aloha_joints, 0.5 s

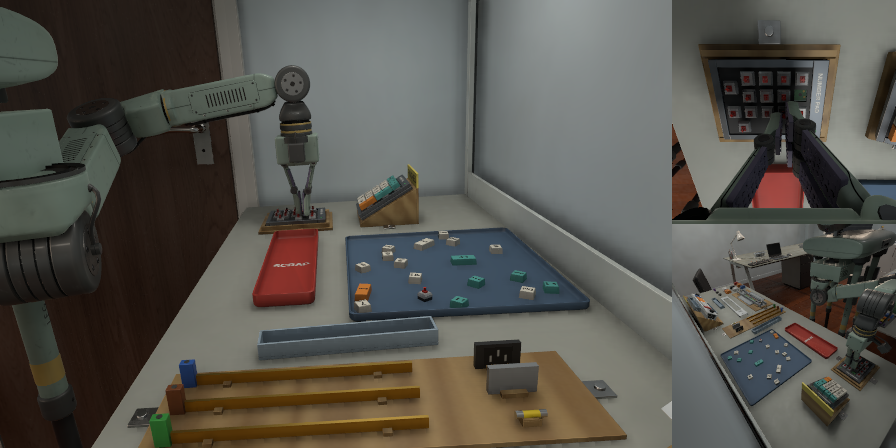R joints -102 110 79 97 69 97 -85, 546 382 44, 0 0 -100, 100 -6 0, 3. Torso joints 503. Base. Camera 561 -579 288, 5 96 -29, 100 -7 -6
[-1.776, 1.914, 1.385, 1.687, 1.209, 1.701, -1.482, 0.02, 0.503, 0.000, 0.000, 0.000]

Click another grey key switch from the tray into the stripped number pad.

[-1.775, 1.892, 1.412, 1.704, 1.230, 1.677, -1.487, 0.00, 0.503, 0.000, 0.000, 0.000]
